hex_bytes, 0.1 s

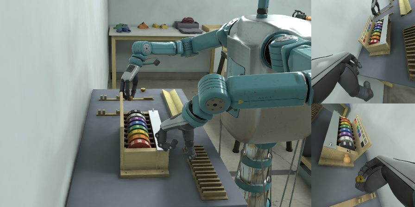R -101 489 1459, 0 100 0, -56 0 -83, 20, tips 15 28 124, 24 62 126, 7 63 125. L 61 427 799, 0 100 0, 78 0 -62, 30, tips 16 -15 107, 16 -78 108, 6 -44 74. Base. Camera 601, 1 34 94, 100 -3 0

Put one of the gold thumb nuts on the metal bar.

8598187627F97F8745F24800800800800800800800800800800800800800800800B05800800800800800800800800800800800800
